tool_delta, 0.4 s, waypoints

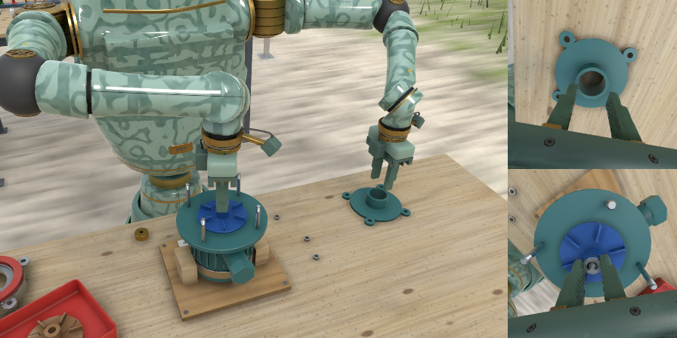R -38 539 650, 0 100 0, 5 0 -100, 21. L 326 641 867, 1 100 -1, 38 -1 -93, 39. Base. Camera 720, 2 58 81, 100 -4 0

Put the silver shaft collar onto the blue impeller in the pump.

R500500502500500500521 L500500500 B500500500
